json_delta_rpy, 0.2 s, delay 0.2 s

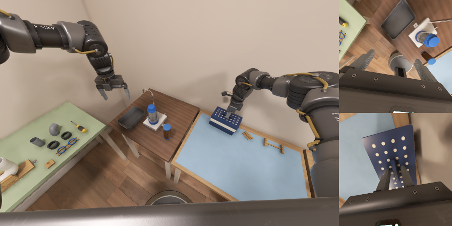R 615 -424 119, 0 -1 -100, 78 -63 0, 30. L 601 261 310, 0 0 -100, 0 -100 0, 110. Base. Camera 129 -3 711, 66 -2 -75, -4 -100 0

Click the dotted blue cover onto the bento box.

{"right": {"position": {"x": -20.8, "y": -18.5, "z": 13.8}}}
